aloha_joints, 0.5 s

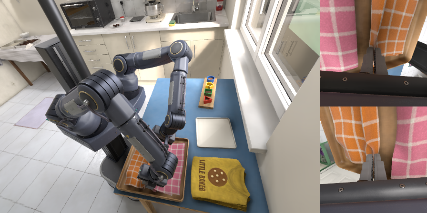R joints -14 63 -26 87 -6 62 -102, 418 -224 28, -48 -15 -87, 83 26 -50, 3. L joints 2 74 34 89 -37 61 -20, 361 -38 28, -48 -15 -86, -83 -26 50, 3. Torso joints 523. Base. Camera 679 -377 716, -43 59 -68, 86 49 -12
[0.028, 1.296, 0.588, 1.553, -0.649, 1.071, -0.340, 0.02, -0.250, 1.097, -0.446, 1.523, -0.108, 1.082, -1.779, 0.02, 0.523, 0.000, 0.000, 0.000]

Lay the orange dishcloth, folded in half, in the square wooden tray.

[0.028, 1.297, 0.587, 1.552, -0.649, 1.071, -0.341, 0.20, -0.250, 1.097, -0.445, 1.522, -0.108, 1.083, -1.779, 0.20, 0.523, 0.000, 0.000, 0.000]
